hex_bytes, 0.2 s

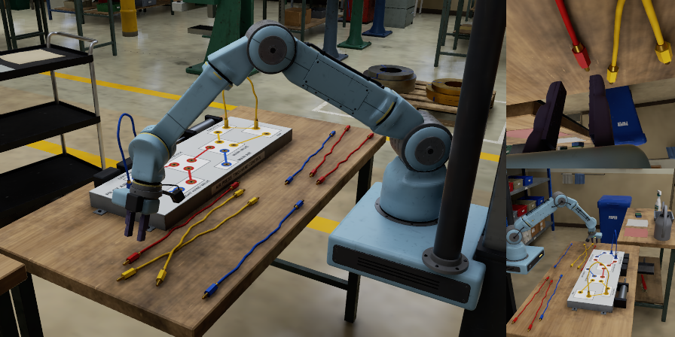R -244 622 1009, -17 95 -27, 85 0 -52, 26. Base. Camera 685, 0 42 91, 100 -1 0

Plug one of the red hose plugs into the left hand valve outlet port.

82780D8E97E965E7ECA54800800800
